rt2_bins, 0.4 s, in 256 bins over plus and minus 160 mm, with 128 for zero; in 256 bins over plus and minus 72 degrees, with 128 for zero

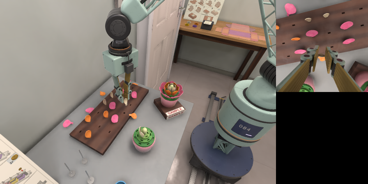R 470 -645 111, 2 3 -100, -94 35 -1, 21. Camera 907 -343 636, -65 -33 -68, -48 88 3

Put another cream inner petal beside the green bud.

0 169 201 149 129 127 92 226
